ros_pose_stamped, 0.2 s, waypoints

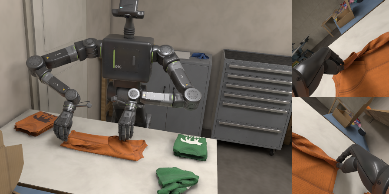R 444 -227 808, 15 -1 -99, 99 -7 15, 0, tips 14 38 124, 22 50 126, 9 52 127, -12 47 121, -27 49 109. L 423 65 845, 16 -2 -99, -99 7 -16, 0, tips 13 -39 125, 21 -52 126, 4 -51 126, -12 -47 122, -28 -49 109. Base. Camera 1698 307 1590, -92 -10 -37, -13 99 7
right_pose: {position: {x: 0.4444, y: -0.2268, z: 0.8083}, orientation: {x: 0.729, y: 0.680, z: 0.052, w: 0.057}}
right_gripper: {position: 0.0000}
right_thumb: {thumb_x: 0.0142, thumb_y: 0.0384, thumb_z: 0.1241}
right_index: {index_x: 0.0221, index_y: 0.0498, index_z: 0.1255}
right_middle: {middle_x: 0.0086, middle_y: 0.0518, middle_z: 0.1265}
right_ring: {ring_x: -0.0123, ring_y: 0.0471, ring_z: 0.1213}
right_little: {little_x: -0.0272, little_y: 0.0492, little_z: 0.1092}
left_pose: {position: {x: 0.4233, y: 0.0654, z: 0.8454}, orientation: {x: -0.679, y: 0.730, z: -0.060, w: 0.051}}
left_gripper: {position: 0.0000}
left_thumb: {thumb_x: 0.0135, thumb_y: -0.0394, thumb_z: 0.1251}
left_index: {index_x: 0.0213, index_y: -0.0521, index_z: 0.1261}
left_middle: {middle_x: 0.0037, middle_y: -0.0507, middle_z: 0.1256}
left_ring: {ring_x: -0.0123, ring_y: -0.0466, ring_z: 0.1215}
left_little: {little_x: -0.0275, little_y: -0.0490, little_z: 0.1093}
base: {forward: 0.0000, left: 0.0000, turn_left: 0.000}

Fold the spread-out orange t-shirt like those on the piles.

right_pose: {position: {x: 0.4372, y: -0.2254, z: 0.8023}, orientation: {x: 0.728, y: 0.680, z: 0.059, w: 0.062}}
right_thumb: {thumb_x: 0.0191, thumb_y: 0.0725, thumb_z: 0.1069}
right_index: {index_x: 0.0187, index_y: 0.0308, index_z: 0.1165}
right_middle: {middle_x: 0.0053, middle_y: 0.0392, middle_z: 0.1199}
right_ring: {ring_x: -0.0122, ring_y: 0.0470, ring_z: 0.1213}
right_little: {little_x: -0.0275, little_y: 0.0494, little_z: 0.1092}
left_pose: {position: {x: 0.4041, y: 0.0675, z: 0.8285}, orientation: {x: -0.679, y: 0.729, z: -0.066, w: 0.057}}
left_thumb: {thumb_x: 0.0197, thumb_y: -0.0761, thumb_z: 0.1064}
left_index: {index_x: 0.0191, index_y: -0.0312, index_z: 0.1166}
left_middle: {middle_x: 0.0048, middle_y: -0.0408, middle_z: 0.1201}
left_ring: {ring_x: -0.0123, ring_y: -0.0465, ring_z: 0.1215}
left_little: {little_x: -0.0277, little_y: -0.0498, little_z: 0.1093}
